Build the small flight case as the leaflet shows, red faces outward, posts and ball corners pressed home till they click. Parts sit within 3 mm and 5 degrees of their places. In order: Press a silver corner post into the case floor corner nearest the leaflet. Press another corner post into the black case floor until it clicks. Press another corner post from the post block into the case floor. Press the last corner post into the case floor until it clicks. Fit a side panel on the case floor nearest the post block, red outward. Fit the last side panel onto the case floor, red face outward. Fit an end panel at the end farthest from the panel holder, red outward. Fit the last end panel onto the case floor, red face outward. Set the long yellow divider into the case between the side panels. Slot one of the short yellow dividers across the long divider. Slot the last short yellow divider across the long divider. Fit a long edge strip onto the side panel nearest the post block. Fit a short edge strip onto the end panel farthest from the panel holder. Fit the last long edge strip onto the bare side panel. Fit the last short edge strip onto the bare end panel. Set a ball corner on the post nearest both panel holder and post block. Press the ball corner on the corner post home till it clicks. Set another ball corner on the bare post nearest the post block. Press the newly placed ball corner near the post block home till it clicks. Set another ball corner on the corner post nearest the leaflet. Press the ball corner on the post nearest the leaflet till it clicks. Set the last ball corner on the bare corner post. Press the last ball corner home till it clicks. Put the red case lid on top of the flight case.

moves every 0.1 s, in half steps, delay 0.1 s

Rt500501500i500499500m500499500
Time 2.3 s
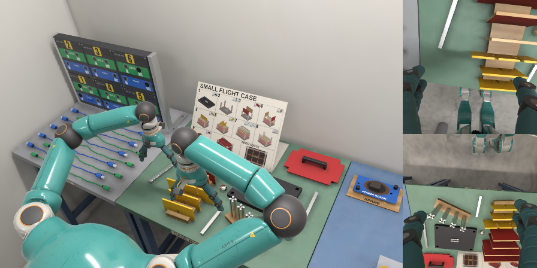C540 R472702419500600501409499542126t500425646i512574647m488574647e526662370 L433731492500600500591500458126t500575645i512426647m488426647e360689489

R503504503498498499500t500509500i500491500m500491500
R508510508494492498500t500512500i500488500m500488500
R514516514491486496500t500511500i500489500m500489500
R518524520487482495500t500508499i500490499m500490499
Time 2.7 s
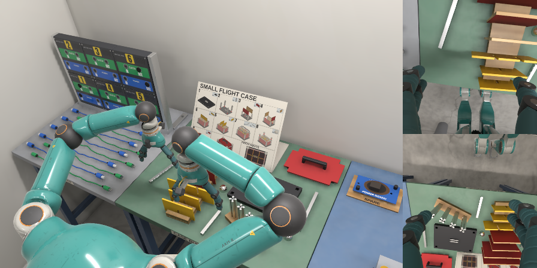C540 R474704420501600497407502536109t500436646i512562647m488562647e526662373 L433731492500600500591500458126t500575645i512426647m488426647e360689489

R520528524484480491500t500507500i500489500m500489500
R522528524483478493500t500506500i500489500m500489500
R520528524484478496500t500506500i500488500m500488500
R521528522484478496500t500507500i500489500m500489500
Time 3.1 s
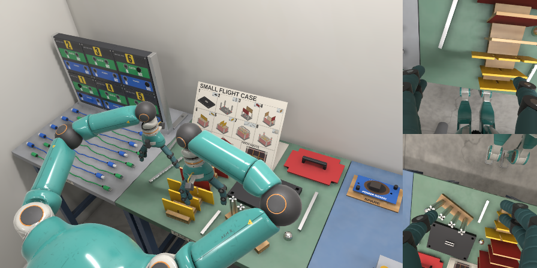C540 R478710425507599485403510520088t500444646i512549647m488549647e526665381 L433731492500600500591500458126t500575645i512426647m488426647e360689489

R522528524483478493500t500508500i500489500m500489500
R520528524483480495500t500508500i500488500m500488500
R520528524482480497500t500509500i500488500m500488500e489504532
R523528523482480497500t500509500i500488500m500488500e486496529
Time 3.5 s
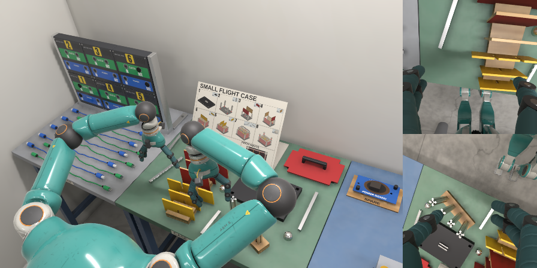C540 R483716430514595473401515502066t500453646i512536647m488536647e524667389 L433731492500600500591500458126t500575645i512426647m488426647e360689489

R521526522482480497500t500509500i500489500m500489500e484494528
R520526524483480499500t500510500i500495500m500495500e481494529
R522528524483480499500t500512500i500495500m500495500e481496531
R520528524481480499500t500512500e480498533
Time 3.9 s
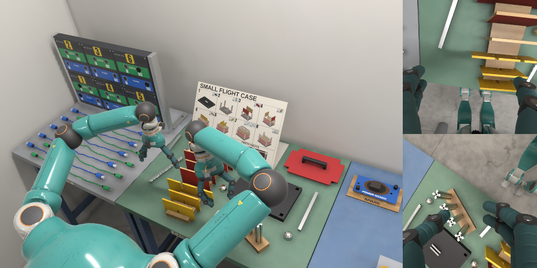C540 R488722435520591463402515485045t500465646i512527647m488527647e520666396 L433731492500600500591500458126t500575645i512426647m488426647e360689489

R521528522480480500500t500504499i500494499m500494499e477498534
R522528524480480500500t500514495i500487496m500487496e475496533
R520528524482482501500t500505499i500497499m500497499e475498535
R520528524480482502500t500513497i500494498m500494498e473504539
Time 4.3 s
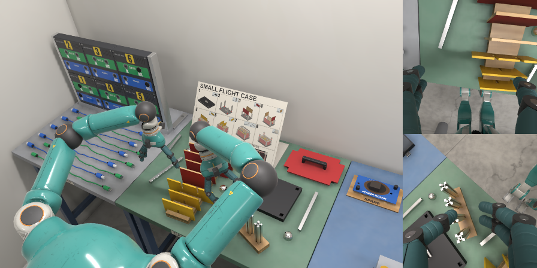C540 R493728440526584453406511468023t500478643i512517645m488517645e515665404 L433730492500600500591500458126t500575645i512426647m488426647e360688489

R521528522480482502500t500497502i500507502m500507502e473508539
R521528522480482502500e469506539
R522528524480482502500e466506540
R520528524479484504500e466512540
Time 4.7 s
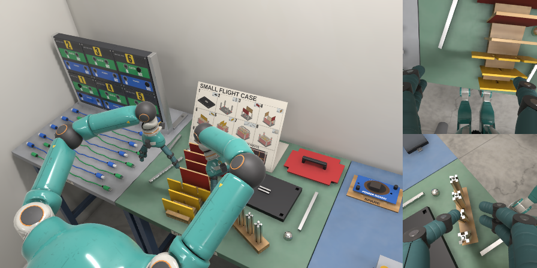C540 R498734445531576443411502455030t500476645i512523646m488523646e508667413 L433731492500600500591500458126t500575645i512426647m488426647e360688489

R518526520481486503500e474516532
R514520514486488503500e483518525
R510508508493494501500
R504504502497498501500
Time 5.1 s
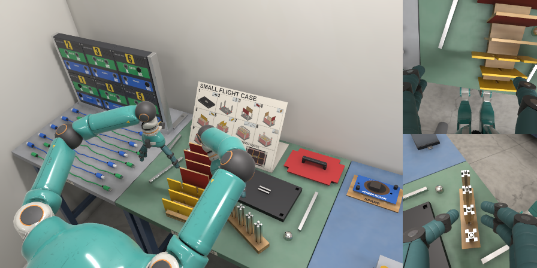C540 R502738448534570438415495448032t500475645i512524647m488524647e504670419 L433731492500600500591500458126t500575645i512426647m488426647e360688489

R500502500
hold
hold
R500506500
R501514498501500498500
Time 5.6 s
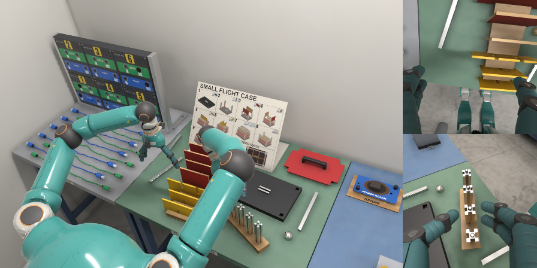C540 R502739449534570438415494448032t500475645i512524647m488524647e504671419 L433731492500600500591500458126t500575645i512426647m488426647e360688489

R502526494
R503536493
R506546490
R507552488
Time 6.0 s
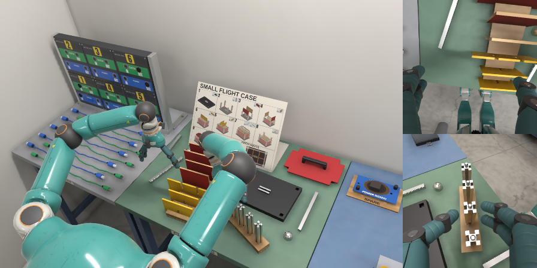C540 R502746447535570438415495448032t500475645i512524647m488524647e505675420 L433731492500600500591500458126t500575645i512426647m488426647e360688489

R507546488e504518506
R506532492
R502516496
R501506498
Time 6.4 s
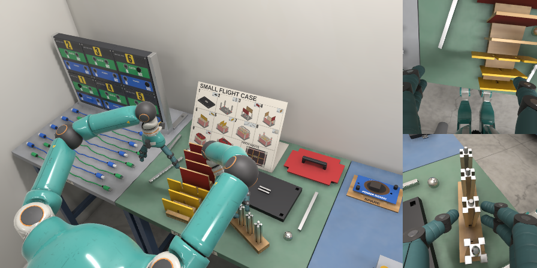C540 R503754445535570438415495448032t500475645i512524647m488524647e506678420 L433731492500600500591500458126t500575645i512426647m488426647e360689489

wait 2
Ri500499500m500499500
Rt500504500i500495500m500495500
hold
Rt500504500i500495500m500495500
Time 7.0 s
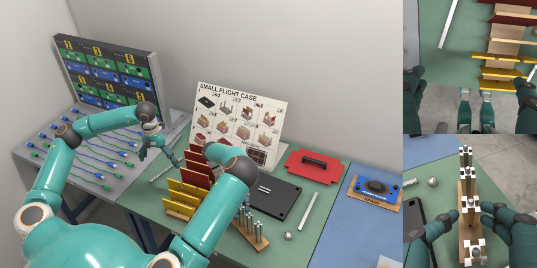C540 R504754445534570438415495448026t500478645i512521647m488521647e507678420 L433731492500600500591500458126t500575645i512426647m488426647e360689489

Rt500504500i500495500m500495500
Rt500504500i500495500m500495500
Rt500504500i500495500m500495500
Rt500504500i500495500m500495500
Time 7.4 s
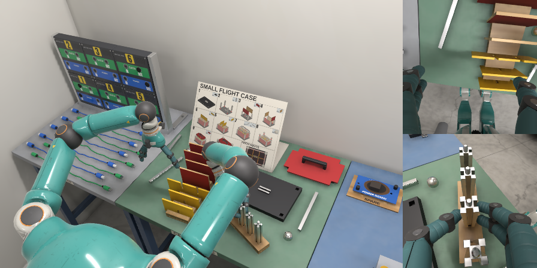C540 R504754445534570438415495448017t500482646i512515647m488516647e507678420 L433731492500600500591500458126t500575645i512426647m488426647e360689489

Rt500501500i500499500m500499500
Rt500515494i500489495m500489495
Rt500527486i500479490m500479490
Rt500534479i500473486m500473486
Ri500474487
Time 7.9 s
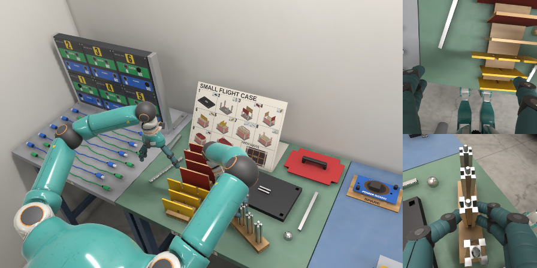C540 R504754445534570438415495448013t500484644i512514646m488514646e507678420 L433731492500600500591500458126t500575645i512426647m488426647e360689489

R500492500t500532481i500473487m500473487
R500480500m500473486
R498462499i500473486
R496446498
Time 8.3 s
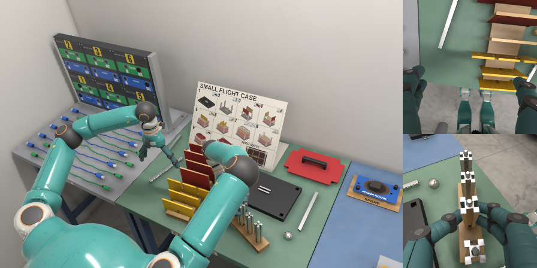C540 R503750445534570438415495448012t500485644i512514646m488514646e507675419 L433731492500600500591500458126t500575645i512426647m488426647e360689489

R487436495503502499500e497460481
R476434486505506498500e497454477
R464426478510510498500e500450468
R452414474512512496500e496444464
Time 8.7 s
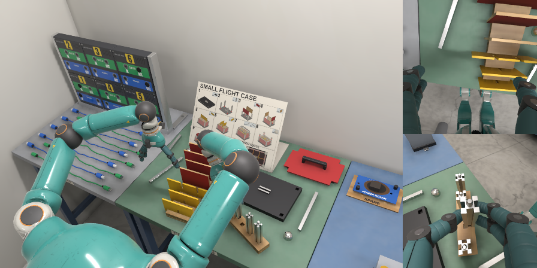C540 R498735442533573440413499451012t500485644i512514646m488514646e507666413 L433731492500600500591500458126t500575645i512426647m488426647e360689489

R446408473515516495500e490440461
R439410479518522494500e485442463
R438424492522530494500e482452471
R439444507528536494500e480460476
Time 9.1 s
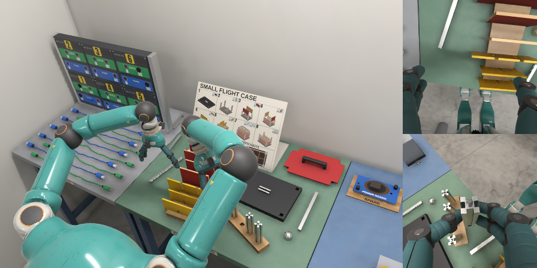C540 R485716438527580446406509467012t500485644i512514646m488514646e504653405 L433731492500600500591500458126t500575645i512426647m488426647e360689489

R442466524530542495500e480470485
R444482535532548496500e484482496
R448494541531550498500e497498501
R452498543530552500500e508512506
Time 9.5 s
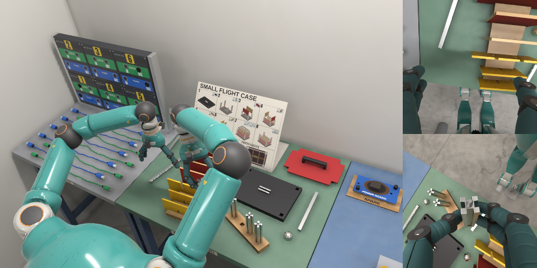C540 R472711445513591460401516504012t500485644i512514646m488514646e501649403 L433731492500600500591500458126t500575645i512426647m488426647e360689489

R457500547527554503500e511518511
R463500554524554504500e510520513
R474498563521550507500
R490500576518548508500
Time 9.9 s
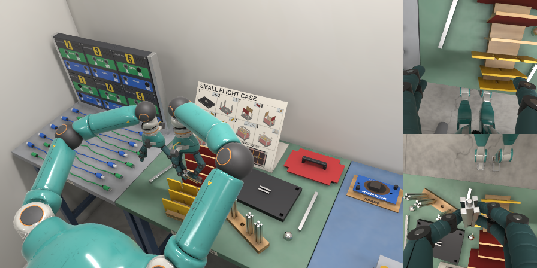C540 R464711457497597476411508545012t500485644i512514646m488514646e502653406 L433731492500600500591500458126t500575645i512426647m488426647e360689489

R505500578517542507500e500526526
R515500573512532507500
R519500560507522505500
R514500538506514502500
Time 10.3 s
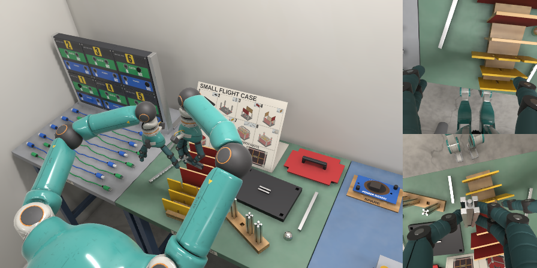C540 R466711474487598486425499566012t500485644i512514646m488514646e501658412 L433731492500600500591500458126t500575645i512426647m488426647e360689489

R507500520
R502500505502502501500
R500500500
hold
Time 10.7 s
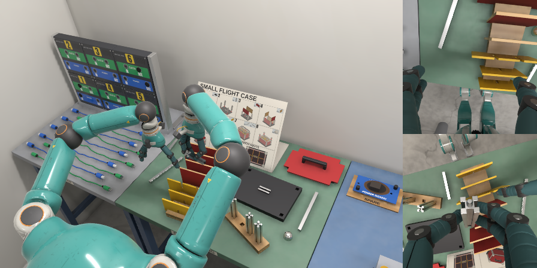C540 R467711476485598488427498569012t500485644i512514646m488514646e501659413 L433731492500600500591500458126t500575645i512426647m488426647e360689489

hold
B501499500
B503495499
B506490497
B510485495
B513481494
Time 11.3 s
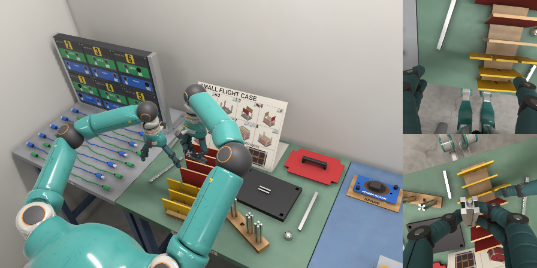C540 R470711476486598488428498569012t500485644i512514646m488514646e506659413 L437731492500600500591500458126t500575645i512426647m488426647e365689490

B516476493
B518473492
B520470491
B521467490
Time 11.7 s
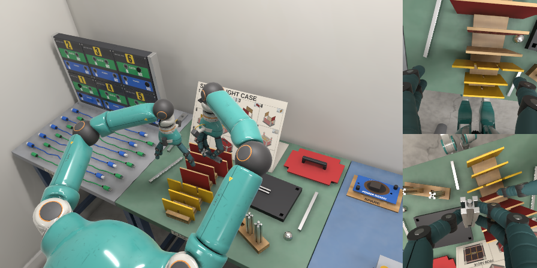C540 R486711476485598489429498571012t500485644i512514646m488514646e521659412 L453731493500600500590500456126t500575645i512426647m488426647e382689493

B523465490
B524465490
B524464489
B523464489
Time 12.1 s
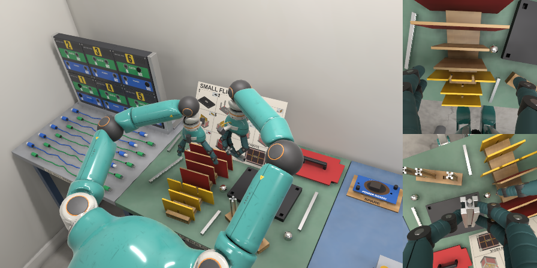C540 R508711476485598489432498573012t500485644i512514646m488514646e541659411 L475731494500600500588500453126t500575645i512426647m488426647e405689496

B523464490
B523466490
B521468490
B519471491
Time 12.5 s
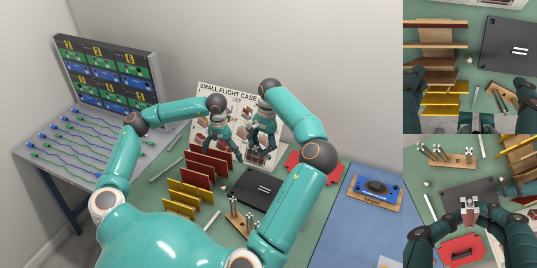C540 R530711475484598490434497575012t500485644i512514646m488514646e560659409 L498731494500600500587500450126t500575645i512426647m488426647e427689498

B517474493
B515478494
B512482495
B509486496
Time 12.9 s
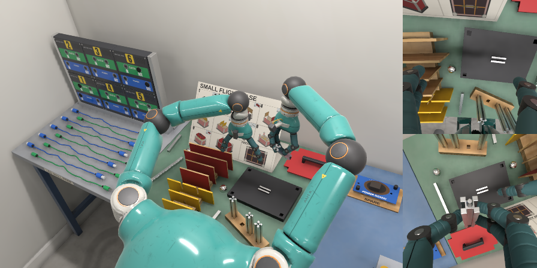C540 R546711474484598490436497576012t500485644i512514646m488514646e573659407 L514731494500600500586500448126t500575645i512426647m488426647e442689499

B506491497
hold
hold
hold
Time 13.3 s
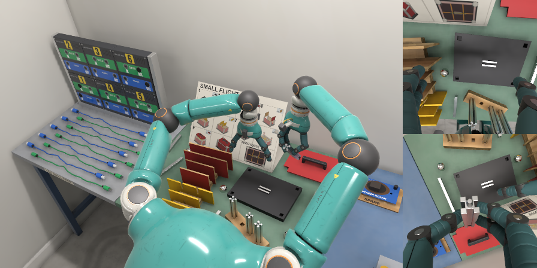C540 R550711473484598490436497577012t500485644i512514646m488514646e576659407 L519731494500600500585500448126t500575645i512426647m488426647e446689499

hold
hold
hold
hold
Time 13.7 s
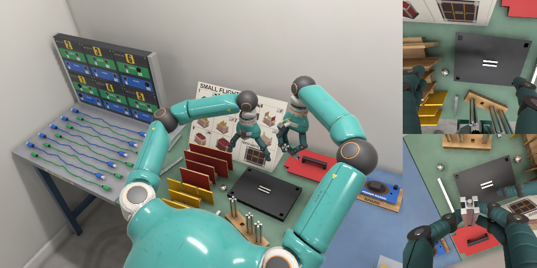C540 R550711473484598490436498577012t500485644i512514646m488514646e576659407 L518731494500600500585500448126t500575645i512426647m488426647e445689500

L495492507500496500500t500497500i500503500m500503500
R500500500t500531483i500472486m500472486 L492484514500490500500t500489500i500511500m500511500e490480498
R496504505502506501500 L487474525500484500500t500488500i500512500m500512500e484468498
R489510511503512503500 L484464534500478500500t500489500i500511500m500511500e483468495
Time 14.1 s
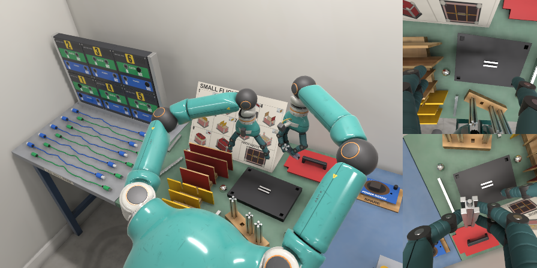C540 R550711474484598490437497577013t500484644i512514646m488514646e576659407 L517728496500600500588500452118t500568646i512433647m488433647e443685499

R481522520506522507500 L482462538500474500500t500492500i500511500m500511500
R475532529509534510500 L481466540500474500500t500494500i500511500m500511500e483474495
R468542536510544513500 L481468542500474500500t500495500i500511500m500511500e483470493
R461544542510548517500 L479472539500472500500t500495500i500511500m500511500e487476495
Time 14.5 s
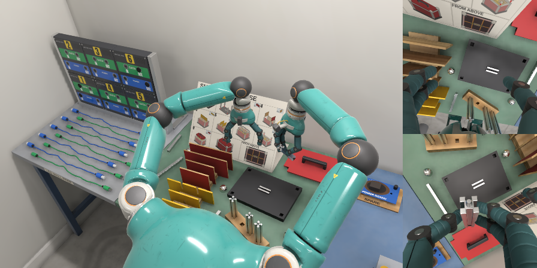C540 R545716479477597499455490589013t500484644i512514646m488514646e577661407 L513720504500600500595500470094t500558646i512447647m488447647e440679498

R460546544510548522500 L479480541500472500500t500493500i500511500m500511500
R462546545510550522500 L478484543500472500500t500492500i500511500m500511500
R460550544507550525500e506518507 L477492545502470501500t500491500i500512500m500512500
R460548544504548528500 L479494545502470501500t500491500i500512500m500512500
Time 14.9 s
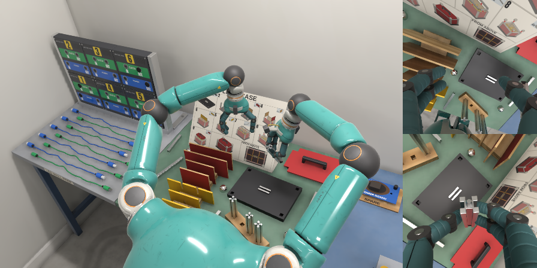C540 R536727489465592517493479598013t500484644i512514646m488514646e579665409 L508716514500600500600500492074t500550646i512459647m488459647e437677498

R460548544503546529500 L476498546500470500500t500491500i500505500m500505500
R460548544502544531500 L477500545500470500500t500492500i500505500m500505500
R458550543501544533500e509548521 L479500545500470500500t500489500
R459548541501542533500 L479500545500470500500t500497499i500504499m500504499
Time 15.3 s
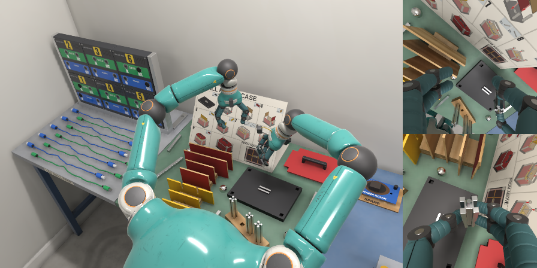C540 R527737500453582533532481593013t500484644i512514646m488514646e580674413 L503716524500600500599500515055t500540646i512468647m488468647e436677498

R465542537500538532500e505548519 L477500545502472501500t500486497i500513497m500513497
R471536533498530530500e504546517 L477500545502472501500t500497499i500502499m500502499
R479526524498520521500e503536514 L477500545500470500500t500487498i500507499m500507499
R488514514500512511500 L480500544500472500500t500502501i500494501m500494501
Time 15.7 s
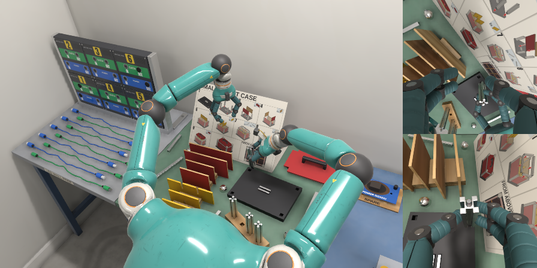C540 R519746508445571545558493581013t500484644i512514646m488514646e581683417 L498716534500600500593500537038t500530644i512475645m488475645e436678498

R493506506500506504500 L484502532502478501500
L489500521502484501500i500494501m500494501
L495498511
hold
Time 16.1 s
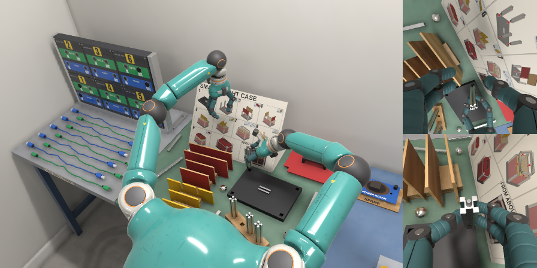C540 R518747509445569547561495579013t500484644i512514646m488514646e580684418 L495716541499600500586500551044t500531645i512470646m488470646e437678498

hold
hold
R503506499499500502500
R505510498
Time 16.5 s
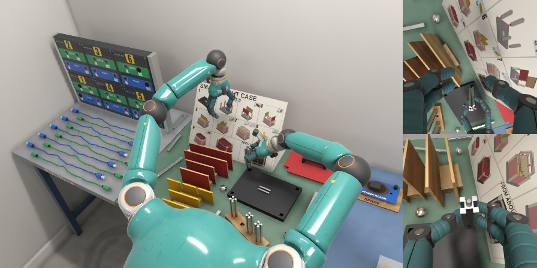C540 R518747509445569547561495579013t500484644i512514646m488514646e581684418 L495716541499600501586500550044t500532645i512470646m488470646e437678498

R504508500
R500502500
R498506499
R500512500
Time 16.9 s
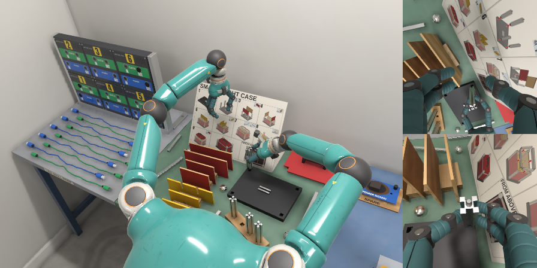C540 R518749509444569547561496579013t500484644i512514646m488514646e581685418 L495716541499600501586500550044t500532645i512470646m488470646e437678498

R500516500
R500516500
hold
R500502500
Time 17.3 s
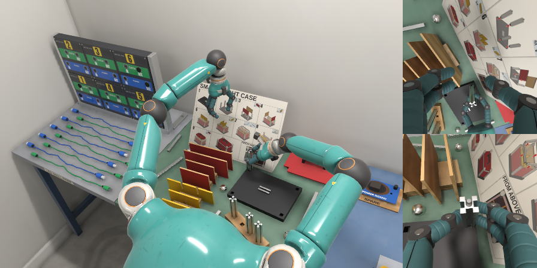C540 R518752509444569547561496579013t500484644i512514646m488514646e581687418 L495716541499600501586500550044t500532645i512470646m488470646e437678498

hold
hold
R500510500
R500520500
R500522500
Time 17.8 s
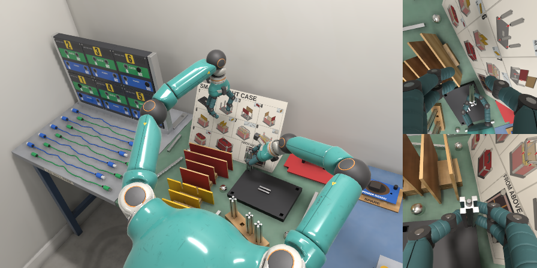C540 R518753509444569547561496579012t500484644i512514646m488514646e581688418 L495716541499600501586500550044t500532645i512470646m488470646e437678498

R501528498
R501528498
Rt500532481i500473487m500474487
hold
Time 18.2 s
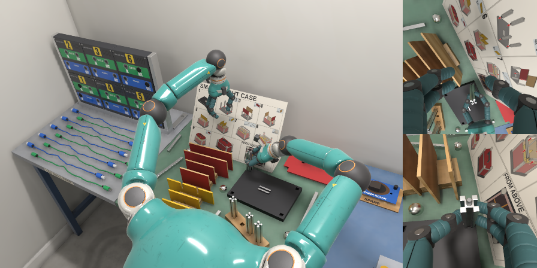C540 R518754509444568548561495579012t500484644i512514646m488514646e582689418 L495716540499600501586500550044t500532645i512470646m488470646e437678498

hold
R500516500
R500508500
R500498500
R500492500
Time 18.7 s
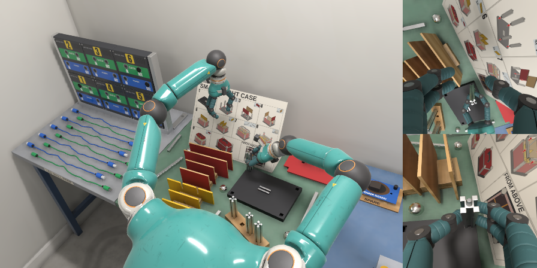C540 R518754509444568547561496579012t500484644i512514646m488514646e582689418 L495716541499600501586500550044t500532645i512470646m488470646e437678498

R500490500
hold
hold
hold
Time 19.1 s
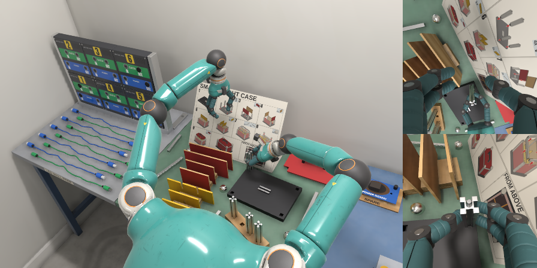C540 R518753509444569547561496579012t500484644i512514646m488514646e581688418 L495716541499600501586500550044t500532645i512470646m488470646e437678498

R499500502t500525487i500479491m500479491
R500504500t500509497i500493498m500493498
R500506500t500499500i500501500m500501500
Rt500498500i500502500m500502500
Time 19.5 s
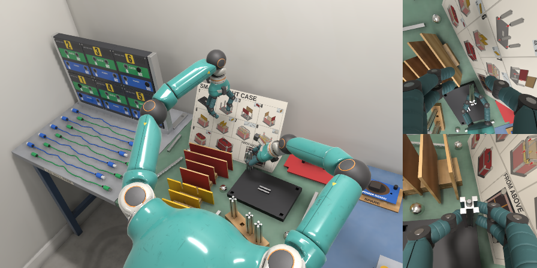C540 R518753509444569547561496579014t500483645i512515647m488515647e582689418 L495716541499600501586500550044t500532645i512470646m488470646e437678498

Rt500497499i500503499m500503499
R501498498t500497500i500504500m500504500
R502488496t500493500i500508500m500508500
R505476493
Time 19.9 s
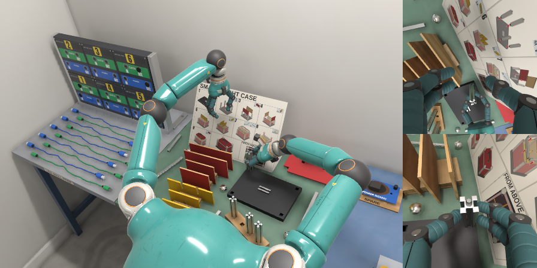C540 R518753509444569547561496579021t500480644i512518646m488518646e582688418 L495716541499600501586500550044t500532645i512470646m488470646e437678498

R510460491t500496501e506470485
R514444488e505462483
R511442485499496497500e507464479
R507452479500492496500e508474482
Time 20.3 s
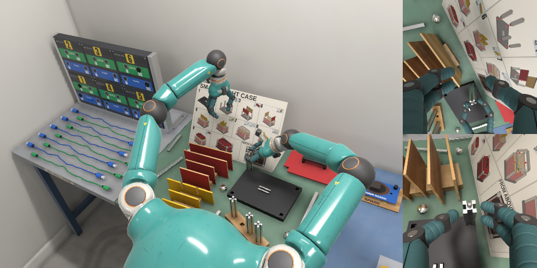C540 R521743507444569547561495579033t500474645i512524647m488524647e583681414 L495716541499600501586500550044t500532645i512470646m488470646e437678498

R496472468497482492500e505484487
R485488457496470490500e503492493
R479500446496462490500
R478500439496456490500
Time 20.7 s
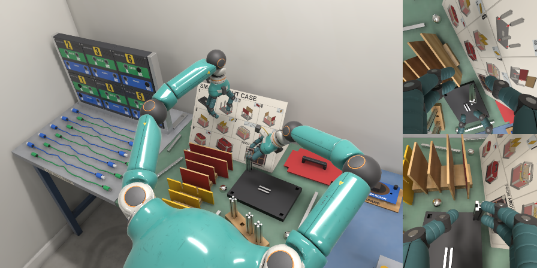C540 R519738498442573535546494589033t500475646i512524647m488524647e584679412 L495716541499600501586500550044t500532645i512470646m488470646e437678498

R477500436495454491500
R475500435494454493500
R475500435494454498500e497508507
R474500437496452500500e497510507
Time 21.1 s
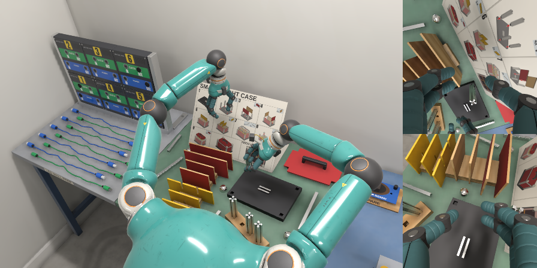C540 R513738484439578512513495599033t500475646i512524647m488524647e585681412 L495716541499600501586500550044t500532645i512470646m488470646e437678498

R475500435497452503500e500514506
R475500435495454507500e499516508
R475502435496454509500e500524511
R473502439497456512500e502544512
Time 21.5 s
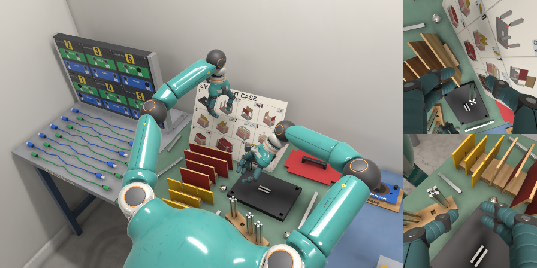C540 R508738469436576487477497597033t500475646i512524647m488524647e585684414 L495715541499600501586500550044t500532645i512470646m488470646e437678498

R477502445497462512500
R482498454497468512500
R488502467498478510500
R492502482500488506500
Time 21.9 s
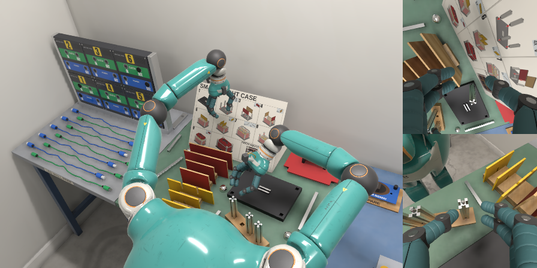C540 R503738457436570469452495587033t500475646i512524647m488524647e585691415 L495716541499600501586500550044t500532645i512470646m488470646e437678498

R497500492499494502500
hold
hold
hold
